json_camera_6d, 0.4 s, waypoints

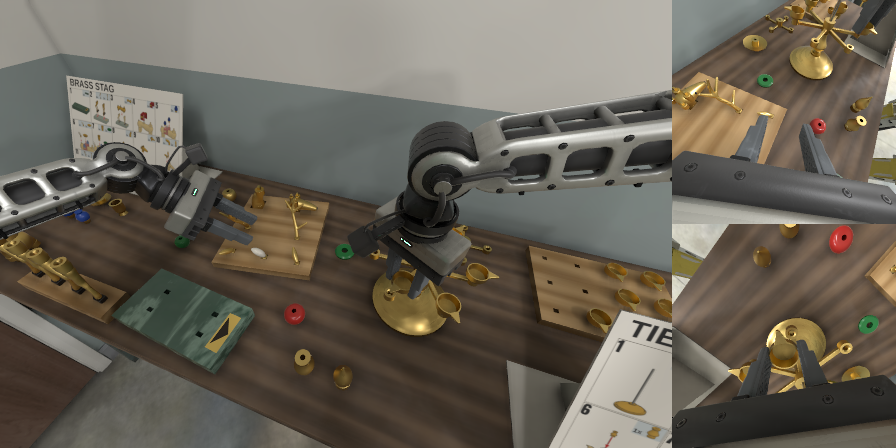R 103 86 419, 0 70 71, -64 -54 54, 33. L -167 8 516, 75 44 49, 5 71 -70, 42. Base. Head 8 45. Camera 529, 0 -71 -71
{"right": {"position": [0.103, 0.086, 0.419], "rotation": [-0.765, 0.457, -0.454, -0.644, -0.544, 0.538], "gripper": 0.033}, "left": {"position": [-0.167, 0.008, 0.516], "rotation": [0.655, -0.554, -0.514, 0.049, 0.710, -0.703], "gripper": 0.042}, "base": [0.000, 0.000, 0.000], "head": [0.140, 0.787]}

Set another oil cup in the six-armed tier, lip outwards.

{"right": {"position": [0.090, 0.095, 0.437], "rotation": [-0.756, 0.464, -0.461, -0.654, -0.538, 0.532], "gripper": 0.024}, "left": {"position": [-0.167, 0.008, 0.516], "rotation": [0.655, -0.554, -0.514, 0.049, 0.710, -0.703], "gripper": 0.042}, "base": [0.000, 0.000, 0.000], "head": [0.140, 0.787]}
